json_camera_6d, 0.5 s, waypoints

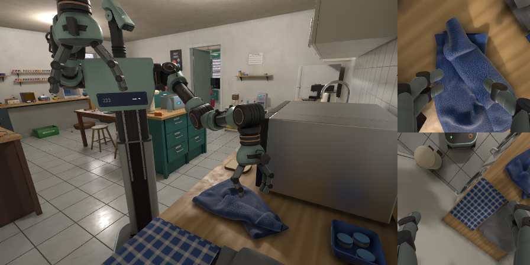R -256 -110 453, 3 96 29, 98 -8 19, 126, tips 0 -75 146, 12 74 147, -12 74 147. L 167 180 599, 9 99 13, -96 12 -24, 60, tips 0 38 145, 12 -38 146, -12 -39 147. Camera 1347, -3 -96 -29
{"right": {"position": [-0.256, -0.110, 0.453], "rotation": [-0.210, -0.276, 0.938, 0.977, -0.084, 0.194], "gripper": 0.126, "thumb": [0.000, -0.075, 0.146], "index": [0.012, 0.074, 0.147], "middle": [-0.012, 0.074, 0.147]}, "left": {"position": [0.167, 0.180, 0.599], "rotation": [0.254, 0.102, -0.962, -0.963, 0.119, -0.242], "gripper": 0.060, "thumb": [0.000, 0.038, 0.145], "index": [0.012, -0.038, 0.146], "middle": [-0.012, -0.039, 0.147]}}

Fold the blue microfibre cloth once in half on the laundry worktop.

{"right": {"position": [-0.256, -0.109, 0.453], "rotation": [-0.210, -0.277, 0.938, 0.977, -0.084, 0.194], "gripper": 0.126, "thumb": [0.000, -0.075, 0.146], "index": [0.012, 0.074, 0.147], "middle": [-0.012, 0.074, 0.147]}, "left": {"position": [0.119, 0.184, 0.625], "rotation": [-0.254, 0.320, -0.913, -0.964, -0.009, 0.266], "gripper": 0.045, "thumb": [0.000, 0.032, 0.145], "index": [0.012, -0.031, 0.147], "middle": [-0.012, -0.031, 0.147]}}
